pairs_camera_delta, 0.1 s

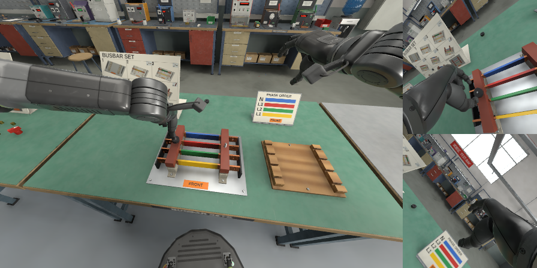R 267 -205 409, 6 5 100, -28 -96 6, 79, tips 15 0 125, 24 94 125, 7 94 125, -10 40 66, -22 39 59. L -98 -9 481, -1 68 73, 8 73 -68, 23, tips 15 -20 124, 15 -73 125, 6 -43 74, -10 -40 66, -21 -39 59. Base. Camera 482, 0 -68 -74

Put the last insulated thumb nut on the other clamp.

R: position x=+0 y=+0 z=+0 grip=+1 thumb thumb_x=+0 thumb_y=+0 thumb_z=+0 index index_x=+0 index_y=+0 index_z=+0 middle middle_x=+0 middle_y=+0 middle_z=+0 ring ring_x=+0 ring_y=+0 ring_z=+0 little little_x=+0 little_y=+0 little_z=+0 | L: position x=+0 y=-3 z=-2 rotation rx=-0.1 ry=+0.0 rz=+0.0 grip=+1 thumb thumb_x=+0 thumb_y=+0 thumb_z=+0 index index_x=+0 index_y=+0 index_z=+0 middle middle_x=+0 middle_y=+0 middle_z=+0 ring ring_x=+0 ring_y=+1 ring_z=+0 little little_x=+0 little_y=+0 little_z=+0 | base forward=+0 left=+0 turn_left=+0.0
